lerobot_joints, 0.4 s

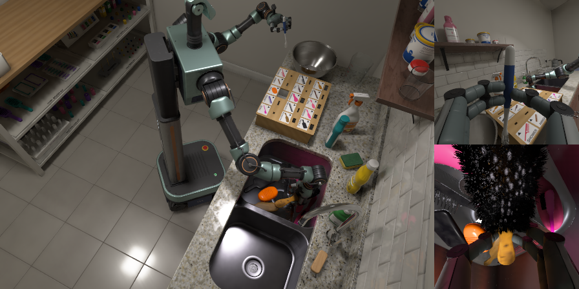R joints 9 56 66 52 -99 65, 358 -627 794, -25 2 -97, 8 -100 -5, 21, tips 0 -20 144, 12 21 146, -12 15 147. L joints 39 17 85 113 -83 20, 581 116 1205, 6 -98 16, -97 -10 -23, 7, tips 0 14 129, 12 -10 130, -12 -9 130. Torso joints 687. Base. Camera -247 -1060 2193, 21 51 -84, 94 -33 4
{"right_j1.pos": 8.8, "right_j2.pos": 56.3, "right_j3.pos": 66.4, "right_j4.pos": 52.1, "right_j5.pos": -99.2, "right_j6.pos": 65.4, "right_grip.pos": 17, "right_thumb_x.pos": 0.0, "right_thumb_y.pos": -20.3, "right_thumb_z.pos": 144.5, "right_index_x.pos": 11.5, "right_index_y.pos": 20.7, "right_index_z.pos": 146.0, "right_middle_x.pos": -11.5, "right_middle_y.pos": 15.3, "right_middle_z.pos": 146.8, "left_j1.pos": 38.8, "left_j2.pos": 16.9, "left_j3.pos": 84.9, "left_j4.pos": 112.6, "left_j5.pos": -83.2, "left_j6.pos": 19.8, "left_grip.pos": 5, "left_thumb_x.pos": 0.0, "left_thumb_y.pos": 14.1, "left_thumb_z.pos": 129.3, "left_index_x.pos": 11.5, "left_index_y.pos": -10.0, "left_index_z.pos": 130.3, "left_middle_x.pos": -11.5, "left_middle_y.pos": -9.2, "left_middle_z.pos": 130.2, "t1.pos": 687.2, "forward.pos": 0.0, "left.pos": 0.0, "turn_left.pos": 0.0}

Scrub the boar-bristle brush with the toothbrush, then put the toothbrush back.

{"right_j1.pos": 10.1, "right_j2.pos": 65.7, "right_j3.pos": 78.0, "right_j4.pos": 67.7, "right_j5.pos": -102.1, "right_j6.pos": 47.4, "right_grip.pos": 5, "right_thumb_x.pos": 0.0, "right_thumb_y.pos": 9.0, "right_thumb_z.pos": 129.9, "right_index_x.pos": 11.5, "right_index_y.pos": -2.3, "right_index_z.pos": 136.9, "right_middle_x.pos": -11.5, "right_middle_y.pos": -10.9, "right_middle_z.pos": 134.8, "left_j1.pos": 39.0, "left_j2.pos": 16.7, "left_j3.pos": 85.0, "left_j4.pos": 112.0, "left_j5.pos": -83.4, "left_j6.pos": 19.7, "left_grip.pos": 0, "left_thumb_x.pos": 0.0, "left_thumb_y.pos": -0.8, "left_thumb_z.pos": 117.4, "left_index_x.pos": 11.5, "left_index_y.pos": 0.3, "left_index_z.pos": 125.8, "left_middle_x.pos": -11.5, "left_middle_y.pos": 0.9, "left_middle_z.pos": 125.0, "t1.pos": 687.2, "forward.pos": 0.1, "left.pos": -0.2, "turn_left.pos": 0.0}
